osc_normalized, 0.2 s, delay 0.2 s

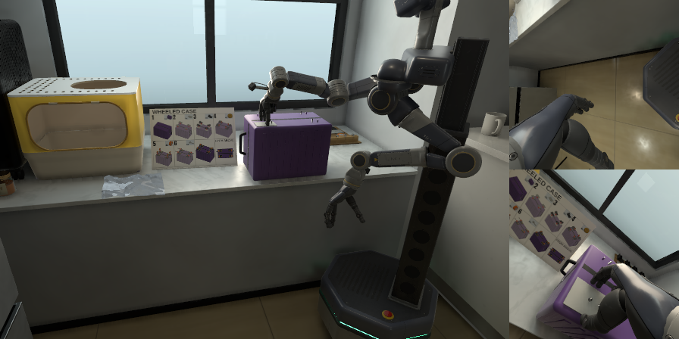R 597 92 954, 0 0 -100, 70 -71 0, 59, tips 15 10 124, 24 84 125, 7 84 126, -10 41 63, -21 39 58. L 128 306 706, -44 26 -86, -90 -4 44, 96, tips 15 12 123, 21 -106 124, 4 -106 125, -13 -107 122, -28 -104 102. Base. Camera -120 1413 1392, 46 -79 -41, -86 -51 3

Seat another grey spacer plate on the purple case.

[0.006, -0.023, 0.109, 0.000, 0.000, 0.000, -0.28, 0.000, 0.000, 0.000, 0.000, 0.000, 0.000, 0.000, 0.000, 0.000, 0.000, 0.000, 0.000, 0.000, 0.000, 0.000, 0.000, 0.000, 0.000, 0.000, 0.000, 0.000, -1.00, 0.000, 0.000, 0.000, 0.000, 0.000, 0.000, 0.000, 0.000, 0.000, 0.000, 0.000, 0.000, 0.000, 0.000, 0.000, 0.000, 0.000, 0.000]
